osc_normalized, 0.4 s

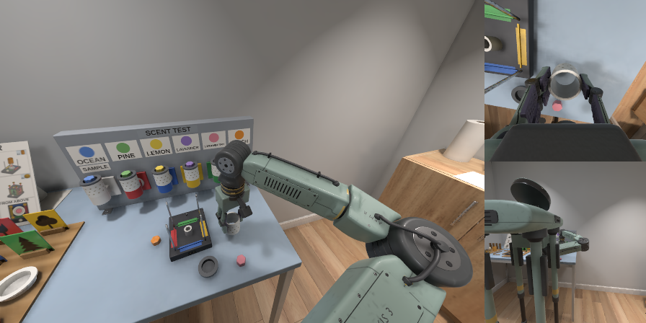R 591 -106 68, 10 2 -99, 22 -98 0, 50. Base. Camera 242 -28 499, 82 -27 -51, -31 -95 0

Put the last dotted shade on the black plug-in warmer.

[0.347, -0.189, 0.392, 0.002, -0.005, -0.124, 0.20, 0.000, 0.000, 0.000]
